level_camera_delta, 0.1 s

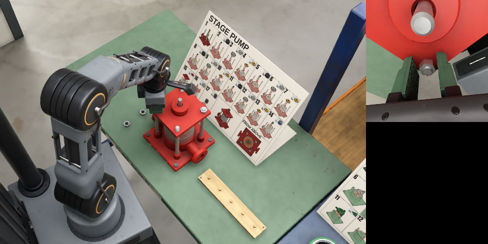R -59 1060 725, 1 100 1, 6 1 -100, 28. Base. Camera 1254, 2 85 53, 100 -2 0

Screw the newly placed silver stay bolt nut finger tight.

R500500500500479500472 B500500500
